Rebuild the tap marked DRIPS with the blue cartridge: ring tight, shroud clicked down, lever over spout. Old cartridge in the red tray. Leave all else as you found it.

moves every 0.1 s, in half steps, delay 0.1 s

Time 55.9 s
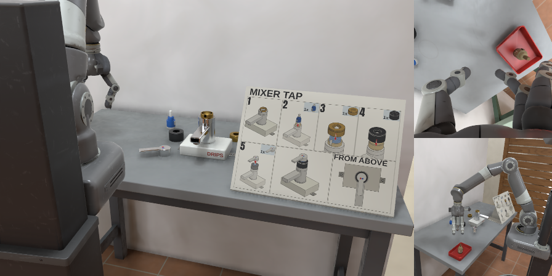C522 R410592556499600500411499455054t500460676i530620661m500538678r470624658e428471474

R601500571501496499500
R601500571501496499500
R603500570501496499500
R603500570500496500500
R603500570501496499500
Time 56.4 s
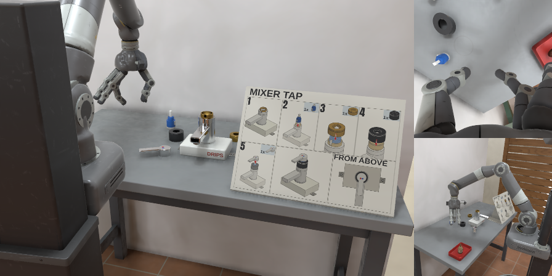C522 R438592575500600500413500451054t500460676i530624657m500538678r470625657e438481486

R600504570
R593522563501498499500
R578542554501496499500
R550550535
R519544515
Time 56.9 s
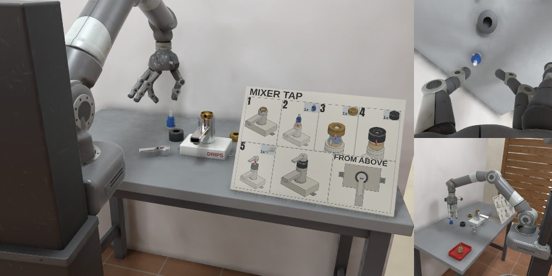C522 R464597593500600499414499448054t500460676i530625657m500538678r470625657e450498501

R500528503503500500500
R497512500
hold
R500500500
hold
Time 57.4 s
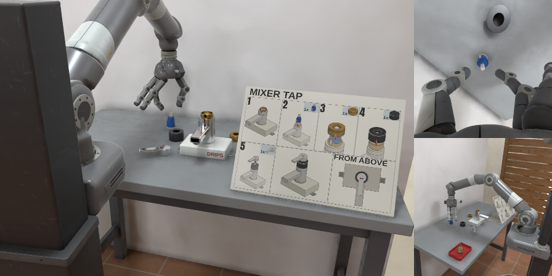C522 R467603595500600500415500448054t500460676i530625657m500538678r470625657e451502503

hold
R500516500500496500500
R499534501500494500500
R500550503500494500500
R500554503
R500546500
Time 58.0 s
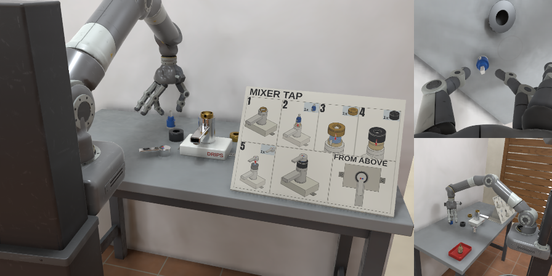C522 R467610596500600500416500445054t500460676i530625657m500538678r470625657e452505505

R500534500
R501518499
R501508499
hold
R500500500
